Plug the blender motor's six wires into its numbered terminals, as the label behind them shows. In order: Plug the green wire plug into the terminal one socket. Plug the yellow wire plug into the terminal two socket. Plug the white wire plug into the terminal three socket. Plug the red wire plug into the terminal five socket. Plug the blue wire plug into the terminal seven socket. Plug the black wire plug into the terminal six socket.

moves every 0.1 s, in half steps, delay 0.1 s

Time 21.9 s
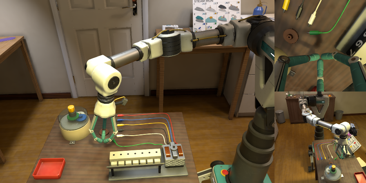C534 R459666410483599499504500400004t500492699i507504699m493504699e532593477

R521506527498532494500
R519506528496550493500i505503500
R518508524495564491500
R517506523494568490500
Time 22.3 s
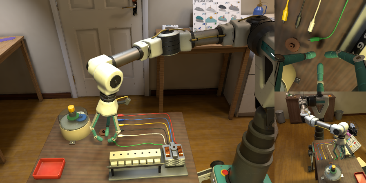C534 R462667414486599501484498401026t500481699i516510699m483510699e531594481

R515508521495570488500
R513508518495568488500
R510506512497554490500
R507504505498536494500
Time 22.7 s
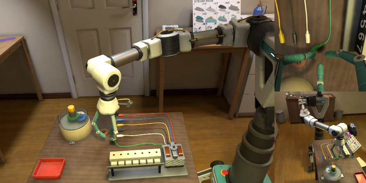C534 R465669418493600502446498416026t500481699i517510699m483510699e531596482

R505502503497522497500
R504502502499516498500
R506500495499512498500e502520490
R506498492499510498500e509552479
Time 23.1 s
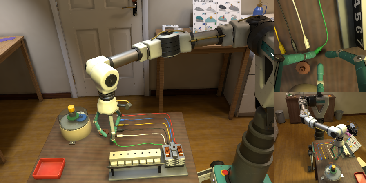C534 R465670419495600501435498424026t500481699i517510699m483510699e532596482

R506500498499514498500e515584474
R502502506500518497500e519580473
R501504510500520497500e516564473
R501506507500524497500e518560463
